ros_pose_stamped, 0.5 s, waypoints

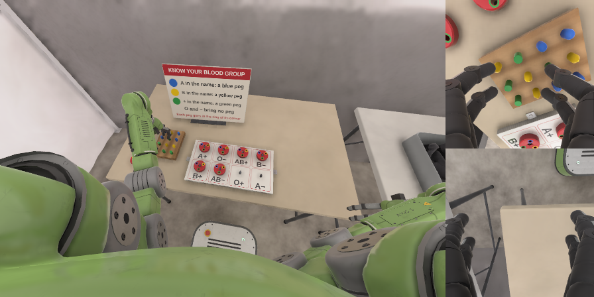R 270 -527 110, 0 0 -100, 1 100 0, 126, tips 18 -74 147, 18 74 147, -18 74 147, -18 -74 147. L 484 391 77, 0 -1 -100, 88 -48 0, 62, tips 18 39 146, 18 -39 146, -18 -39 146, -18 39 146. Base. Camera 97 10 765, 49 8 -87, 16 -99 0
right_pose: {position: {x: 0.2704, y: -0.5267, z: 0.1095}, orientation: {x: 0.003, y: 1.000, z: 0.002, w: 0.000}}
right_gripper: {position: 0.1261}
right_thumb: {thumb_x: 0.0184, thumb_y: -0.0739, thumb_z: 0.1467}
right_index: {index_x: 0.0184, index_y: 0.0737, index_z: 0.1467}
right_middle: {middle_x: -0.0184, middle_y: 0.0737, middle_z: 0.1467}
right_ring: {ring_x: -0.0184, ring_y: -0.0737, ring_z: 0.1467}
left_pose: {position: {x: 0.4837, y: 0.3911, z: 0.0772}, orientation: {x: 0.861, y: 0.509, z: -0.003, w: 0.004}}
left_gripper: {position: 0.0623}
left_thumb: {thumb_x: 0.0185, thumb_y: 0.0392, thumb_z: 0.1460}
left_index: {index_x: 0.0184, index_y: -0.0392, index_z: 0.1464}
left_middle: {middle_x: -0.0184, middle_y: -0.0390, middle_z: 0.1464}
left_ring: {ring_x: -0.0184, ring_y: 0.0391, ring_z: 0.1462}
base: {forward: 0.0000, left: 0.0000, turn_left: 0.000}

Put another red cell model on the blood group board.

right_pose: {position: {x: 0.2704, y: -0.5265, z: 0.1097}, orientation: {x: 0.003, y: 1.000, z: 0.002, w: 0.000}}
left_pose: {position: {x: 0.4990, y: 0.5063, z: 0.0704}, orientation: {x: 0.867, y: 0.498, z: -0.001, w: -0.001}}
left_thumb: {thumb_x: 0.0184, thumb_y: 0.0400, thumb_z: 0.1460}
left_index: {index_x: 0.0184, index_y: -0.0388, index_z: 0.1464}
left_middle: {middle_x: -0.0184, middle_y: -0.0388, middle_z: 0.1464}
left_ring: {ring_x: -0.0184, ring_y: 0.0398, ring_z: 0.1462}
